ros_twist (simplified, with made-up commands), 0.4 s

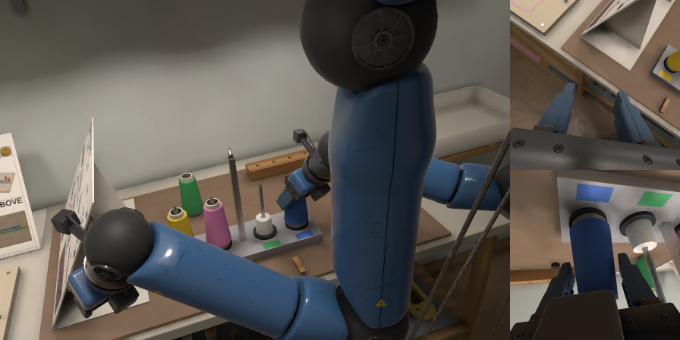R 503 10 108, 62 5 -79, -9 100 0, 60. L 356 472 212, 61 12 -79, 19 -98 0, 52. Base. Camera -207 502 694, 75 -42 -51, -54 -84 -10

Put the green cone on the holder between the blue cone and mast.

right_twist: {linear: {x: -0.007, y: -0.002, z: 0.055}, angular: {x: 0.00, y: 0.00, z: 0.00}}
right_gripper: {position: 0.060}
left_twist: {linear: {x: 0.000, y: 0.000, z: 0.000}, angular: {x: 0.00, y: 0.00, z: 0.00}}
left_gripper: {position: 0.052}
cmd_vel: {linear: {x: 0.000, y: 0.000}, angular: {z: 0.000}}
